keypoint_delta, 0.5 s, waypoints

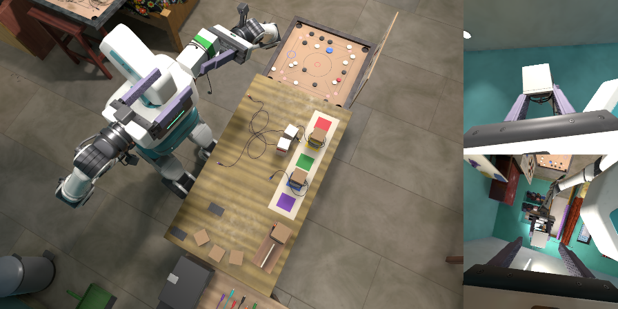R -194 656 410, 60 10 80, -80 13 58, 96. L -138 668 477, -57 -44 -70, -78 2 62, 52. Base. Camera 1416, -7 95 32, 100 7 0

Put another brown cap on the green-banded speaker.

R507591458476492538470562487 L527548506499589468485580484 B500500500
